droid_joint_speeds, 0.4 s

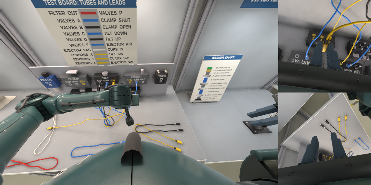R joints 120 118 -101 122 106 -97 -52, 261 -437 281, 19 34 -92, -88 47 -1, 28. L joints 66 23 -79 125 37 -105 89, 419 39 214, 57 -1 -82, 0 100 -1, 11. Torso joints 500. Base. Head -3 45. Camera 111 -4 590, 71 -4 -71, -5 -100 0

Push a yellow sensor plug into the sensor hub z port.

[0.00, 0.00, 0.00, 0.00, 0.00, 0.00, 0.00, 0.74, 0.00, 0.00, 0.00, 0.00, 0.00, 0.00, 0.00, 1.00, 0.000, 0.000, -0.095, -0.001, 0.00, 0.00]
